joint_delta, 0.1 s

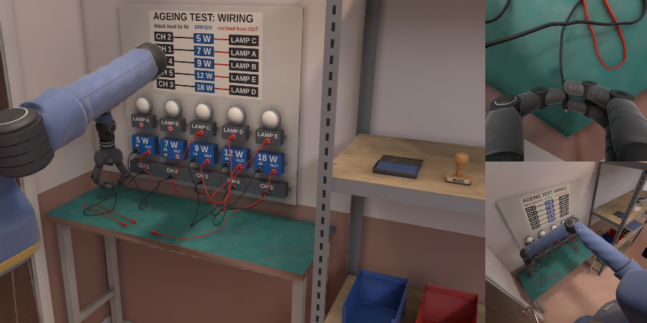R joints 104 0 -124 81 -55 15 41, 830 159 50, 7 6 -100, -68 74 0, 1, tips 0 -14 158, 15 5 159, -15 13 160. Torso joints 686. Base. Camera -706 -1167 817, 86 41 -32, 43 -90 0

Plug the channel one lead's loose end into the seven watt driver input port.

R521514521551485491537499t500508496i500494497m500493496 B500500500
